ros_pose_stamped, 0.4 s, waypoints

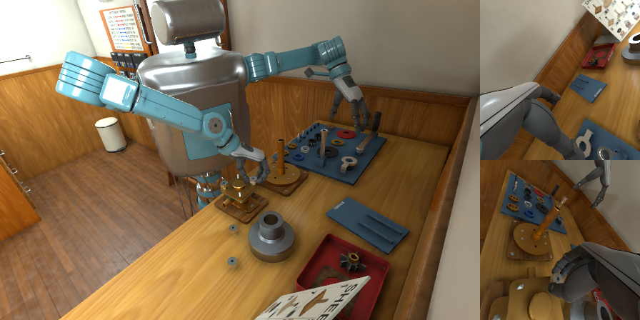R 413 34 941, 0 -1 -100, 34 94 -1, 16, tips 16 30 124, 24 61 125, 6 62 125. L 444 357 1052, 0 0 -100, -100 0 0, 96, tips 15 12 123, 24 -106 124, 6 -106 125. Base. Camera 959 -231 1397, -78 33 -54, 44 89 -9
right_pose: {position: {x: 0.4129, y: 0.0337, z: 0.9406}, orientation: {x: 0.174, y: 0.985, z: -0.004, w: 0.000}}
right_gripper: {position: 0.0163}
right_thumb: {thumb_x: 0.0156, thumb_y: 0.0303, thumb_z: 0.1236}
right_index: {index_x: 0.0243, index_y: 0.0607, index_z: 0.1252}
right_middle: {middle_x: 0.0058, middle_y: 0.0624, middle_z: 0.1251}
left_pose: {position: {x: 0.4444, y: 0.3570, z: 1.0517}, orientation: {x: 0.705, y: -0.709, z: 0.001, w: 0.002}}
left_gripper: {position: 0.0960}
left_thumb: {thumb_x: 0.0146, thumb_y: 0.0121, thumb_z: 0.1230}
left_index: {index_x: 0.0241, index_y: -0.1059, index_z: 0.1242}
left_middle: {middle_x: 0.0064, middle_y: -0.1063, middle_z: 0.1251}
base: {forward: 0.0000, left: 0.0000, turn_left: 0.000}

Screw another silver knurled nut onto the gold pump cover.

right_pose: {position: {x: 0.4141, y: 0.0340, z: 0.9404}, orientation: {x: 0.488, y: 0.873, z: -0.005, w: -0.002}}
right_gripper: {position: 0.0006}
right_thumb: {thumb_x: 0.0181, thumb_y: 0.0600, thumb_z: 0.1117}
right_index: {index_x: 0.0215, index_y: 0.0451, index_z: 0.1192}
right_middle: {middle_x: 0.0056, middle_y: 0.0464, middle_z: 0.1180}
left_pose: {position: {x: 0.4442, y: 0.3567, z: 1.0520}, orientation: {x: 0.706, y: -0.709, z: 0.000, w: 0.002}}
left_thumb: {thumb_x: 0.0147, thumb_y: 0.0121, thumb_z: 0.1232}
left_index: {index_x: 0.0242, index_y: -0.1054, index_z: 0.1243}
left_middle: {middle_x: 0.0063, middle_y: -0.1065, middle_z: 0.1251}
base: {forward: 0.0001, left: 0.0001, turn_left: 0.000}
